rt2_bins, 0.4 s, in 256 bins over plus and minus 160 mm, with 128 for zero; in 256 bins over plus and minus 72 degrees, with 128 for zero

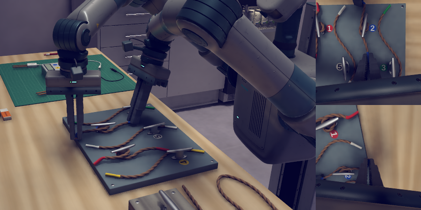R 640 21 33, -1 0 -100, 99 -16 -1, 6. L 474 -40 32, 30 10 -95, 32 -95 0, 7. Camera 743 996 553, -28 -87 -41, -96 29 5

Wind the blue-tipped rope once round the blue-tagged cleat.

0 128 128 128 128 128 128 165 128 128 127 129 128 128 192
